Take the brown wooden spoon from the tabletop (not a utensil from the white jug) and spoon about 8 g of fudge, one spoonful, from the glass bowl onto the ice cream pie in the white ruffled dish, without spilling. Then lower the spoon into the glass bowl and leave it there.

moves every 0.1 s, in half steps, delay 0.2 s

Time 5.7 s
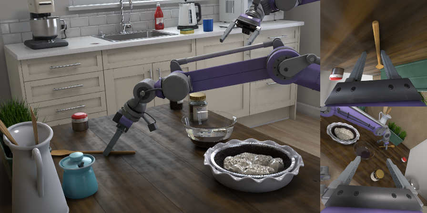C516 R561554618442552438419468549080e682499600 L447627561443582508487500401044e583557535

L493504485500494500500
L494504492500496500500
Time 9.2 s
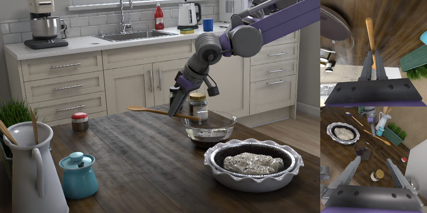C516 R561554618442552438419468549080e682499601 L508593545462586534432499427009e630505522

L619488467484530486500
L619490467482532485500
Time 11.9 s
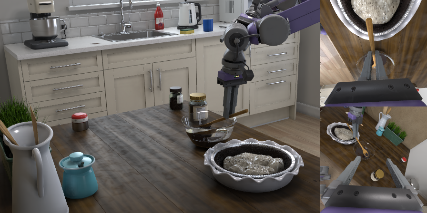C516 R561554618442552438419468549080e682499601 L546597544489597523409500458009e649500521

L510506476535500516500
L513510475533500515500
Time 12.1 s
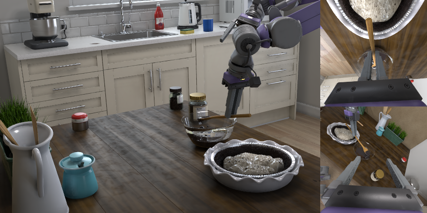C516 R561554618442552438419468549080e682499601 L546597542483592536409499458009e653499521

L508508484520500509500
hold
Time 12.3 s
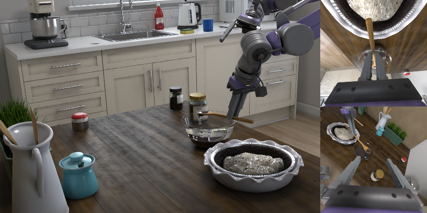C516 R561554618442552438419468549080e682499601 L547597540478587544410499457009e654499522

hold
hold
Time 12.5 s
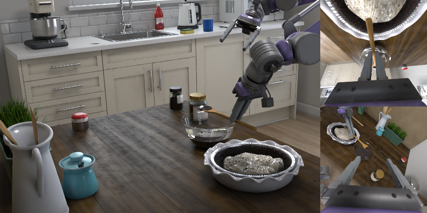C516 R561554617442552438419468549080e682499601 L548598538476584549410499457009e653499522

hold
hold
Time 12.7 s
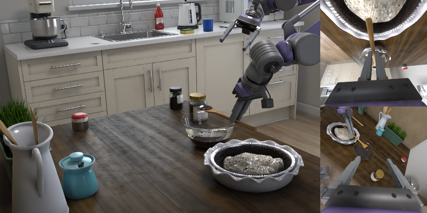C516 R561554618442552438419468549080e682499600 L548598538476584549409499457009e653499522

hold
hold
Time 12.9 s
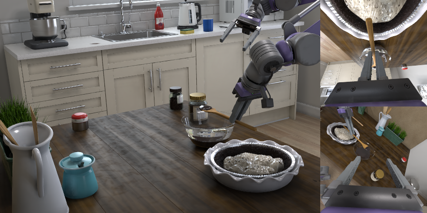C516 R561554618442552438419468549080e682499600 L548598538476584549409499457009e653499522

hold
hold
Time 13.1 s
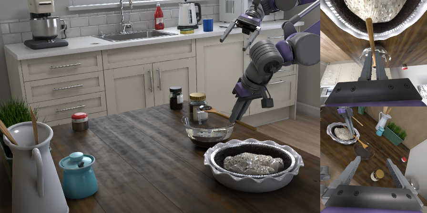C516 R561554618442552438419468549080e682499600 L548598538476584549409499457009e653499522

hold
hold
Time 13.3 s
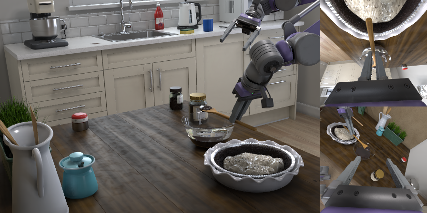C516 R561554618442552438419468549080e682499600 L548598538476584549409499457009e653499522

hold
hold
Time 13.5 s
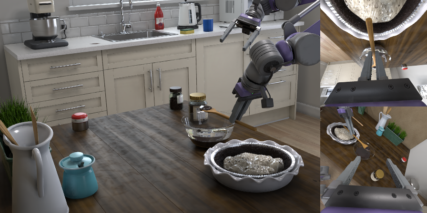C516 R561554618442552438419468549080e682499600 L548598538476584549409499457009e653499522

hold
hold
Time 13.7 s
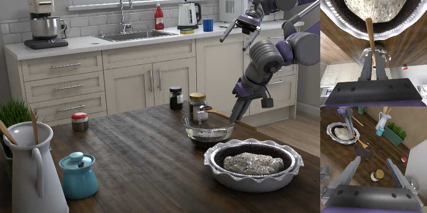C516 R561554618442552438419468549080e682499600 L548598538476584549410499457009e653499522

hold
hold
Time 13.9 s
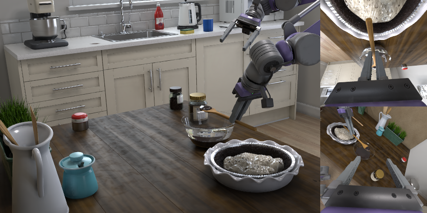C516 R561554618442552438419468549080e682499600 L548598538476584549410499457009e653499522

hold
hold
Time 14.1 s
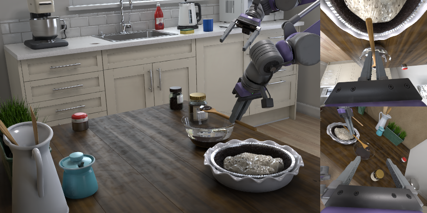C516 R561554618442552438419468549080e682499600 L548598538476584549410499457009e653499522

L501500490502502501500
L501498477504504501500
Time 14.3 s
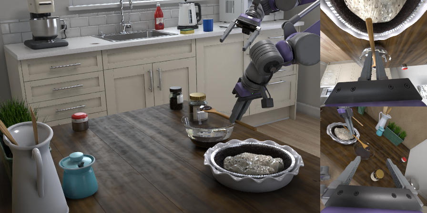C516 R561554618442552438419468549080e682499600 L548598538476584549410499457009e653499522

L500496458502510501500
L500496439500514500500
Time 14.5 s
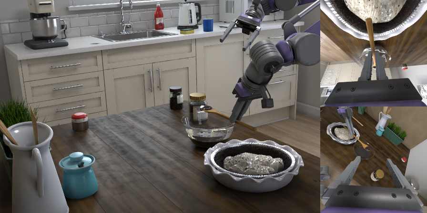C516 R561554618442552438419468549080e682499600 L548598537477583550409499458009e652499522

L499498422500518500500
L499498411502522501500
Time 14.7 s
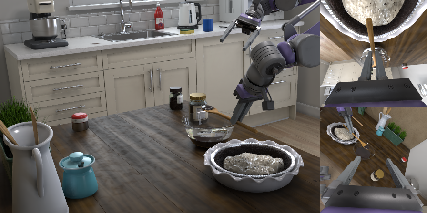C516 R561554618442552438419468549080e682499600 L548597529479583552407499464009e650500522

L496500406503524499500
L493504403501524498500
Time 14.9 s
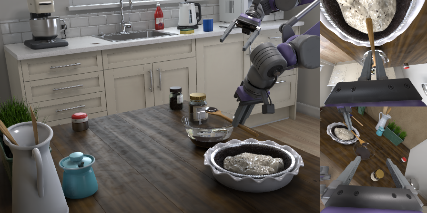C516 R561554618442552438419468549080e682499600 L548597520483583554404499472009e644501520

L491504402498526499500
L491498404496528501500
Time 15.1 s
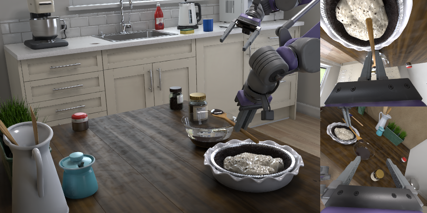C516 R561554618442552438419468549080e682499600 L548597509489582556402500481009e637502516

L487486409485532499500
L483474414473532499500
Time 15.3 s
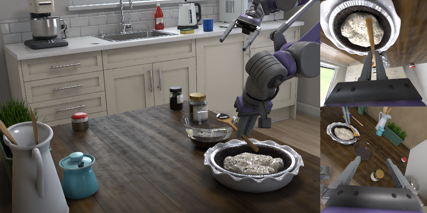C516 R561554618442552438419468549080e682499600 L547598501493583556401500489009e631505512

L482462430463532502500
L481456445460532505500
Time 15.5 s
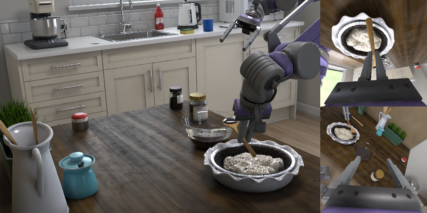C516 R560554617442552438419468549080e682499600 L545595488502588548400500504009e628506509

L483454463459530509500
L484454478458528511500
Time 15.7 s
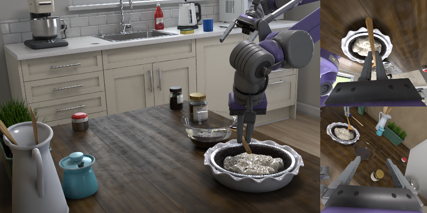C516 R561554618442552438419468549080e682499600 L543590482505594533401500516009e628506510

L488454492459528514500
L490456503459528514500
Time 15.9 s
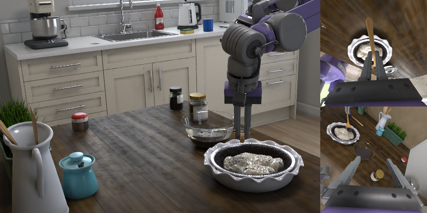C516 R560554617442552438419468549080e682499600 L542586480505597522403499525009e631505513

L502456513459520515500
L515452524457510519500
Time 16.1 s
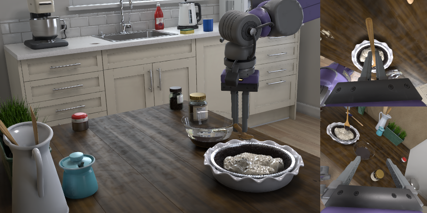C516 R561554618442552438419468549080e682499600 L540580479501600502407500538009e636503516

L523452538455504520500
L525454549454502522500
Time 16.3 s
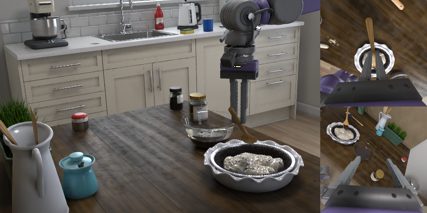C516 R560554618442552438419468549080e682499601 L542575482494599485409500542009e645501520

L527460558454500522500
L528466560455500520500
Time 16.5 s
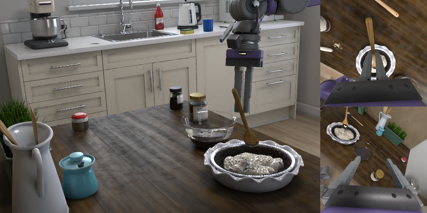C516 R561554618442552438419468549080e682499601 L544571485488595472409500542009e656499522

L529472563455500520500
L531478564454500522500
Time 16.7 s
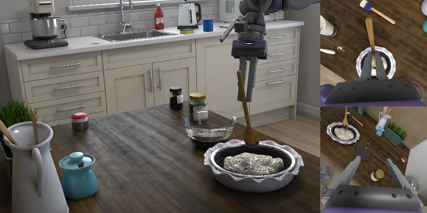C516 R561554618442552438419468549080e682499601 L547567492480588456409500542009e664499521

L530486565454500522500
L529492565457500521500
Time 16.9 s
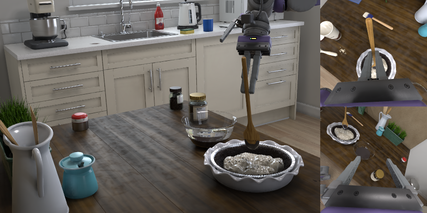C516 R561554618442552438419468549080e682499601 L551563501471573438410500543009e669499516

L525498557463500517500
L520502545470498513500
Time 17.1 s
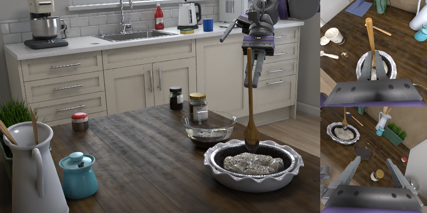C516 R561554618442552438419468549080e682499600 L554563507467563430410500543009e667499512

L515502530480498510500
L509502518487500506500
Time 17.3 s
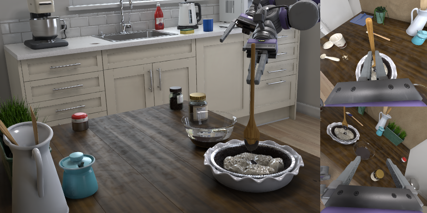C516 R561554618442552438419468549080e682499600 L556562513463550422410500543009e663499512

L504502508
hold
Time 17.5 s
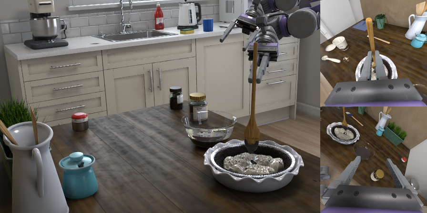C516 R561554618442552438419468549080e682499600 L558563516462543418409500542009e661499512

hold
hold
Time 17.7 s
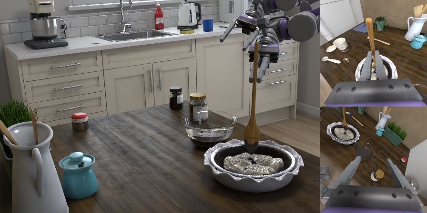C516 R561554618442552438419468549080e682499600 L558563516461542418410500543009e661499512

hold
hold
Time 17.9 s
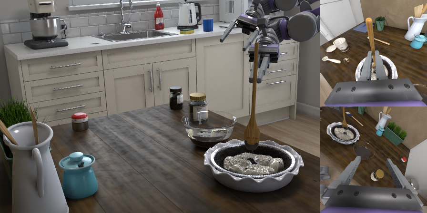C516 R561554618442552438419468549080e682499600 L558563516461542418410500543009e661499512

hold
hold
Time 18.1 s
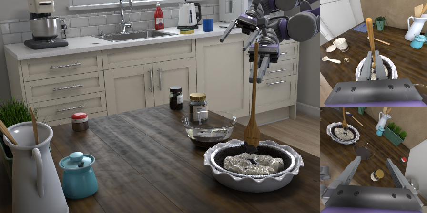C516 R561554618442552438419468549080e682499601 L558563516461542418410500543009e661499512

hold
hold
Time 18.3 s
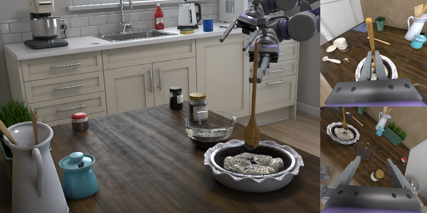C516 R561554618442552438419468549080e682499601 L558563516461542418410500543009e661499512

hold
hold
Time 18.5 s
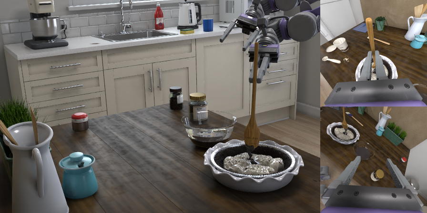C516 R561554618442552438419468549080e682499601 L558563516461542418410500543009e661499512

hold
L497498490503500497500
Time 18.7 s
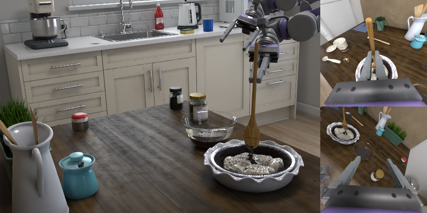C516 R561554618442552438419468549080e682499600 L558563516461542418410500543009e661499512

L490498480511500493500
L481498462523500489500
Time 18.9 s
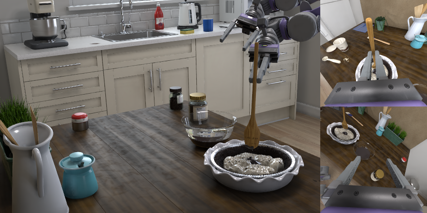C516 R561554618442552438419468549080e682499600 L557563515462544418410501543009e662499512

L473498444535500485500
L466502427545500480500
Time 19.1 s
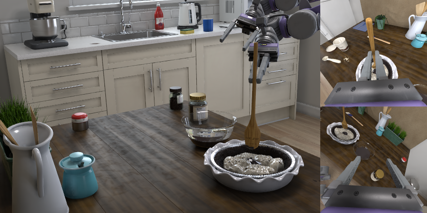C516 R561554618442552438419468549080e682499601 L556563511464552422409501542009e665499512

L462508419553500476500
L460516421555500475500
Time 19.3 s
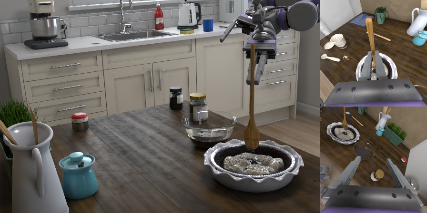C516 R561554618442552438419468549080e682499601 L553563506467563429409501542009e668499515

L456524426555500475500
L454532436555500475500
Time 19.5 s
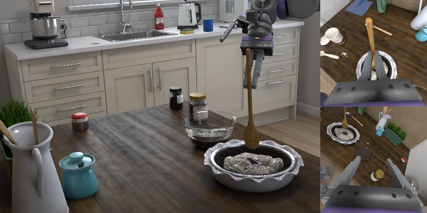C516 R561554618442552438419468549080e682499601 L549564497475579444409501542009e665499520

L456540449555500475500
L457548466555500475500
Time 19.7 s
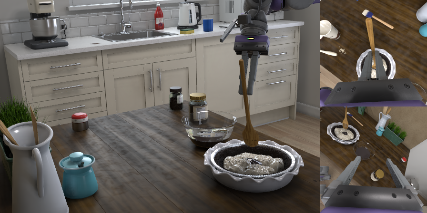C516 R561554618442552438419468549080e682499600 L543568487485593467409500542009e655499522

L456552485555500475500
L455554514558500473500
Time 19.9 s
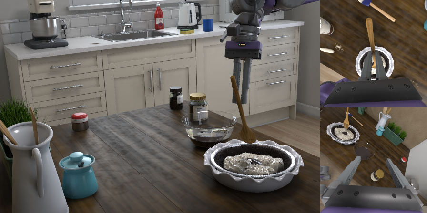C516 R561554618442552438419468549080e682499600 L538573483495599488409500542009e641501519

L454556541555500475500
L455552569550500477500
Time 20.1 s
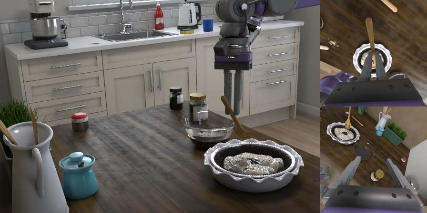C516 R561554618442552438419468549080e682499600 L533579484504599510409500542009e628506513

L458544591543500481500
L464522606525500488500
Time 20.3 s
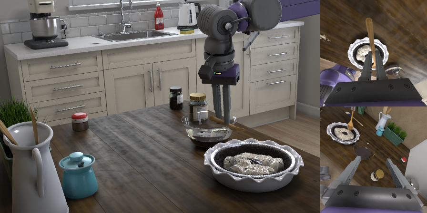C516 R560554617442552438419468549080e682499600 L529584488511596524409500542009e617512509

L469500610508500496500
L475482610490500505500
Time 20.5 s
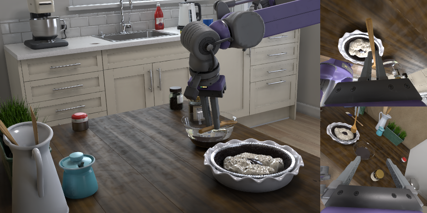C516 R560554617442552438419468549080e682499600 L525588499517591538409500542009e611516509

L481474605477500511500
L489478606469500517500
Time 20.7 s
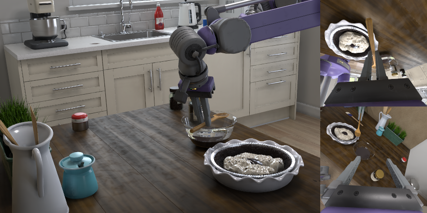C516 R560554617442552438419468549080e682499600 L521587511518591538409500542009e611516513

L495488602466500518500
L502510592466500518500
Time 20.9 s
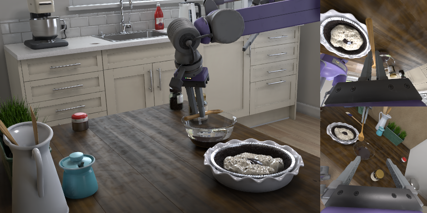C516 R560554618442552438419468549080e682499600 L519584526512596525409500542009e615513518

L507534578470500515500
L509546554480500510500
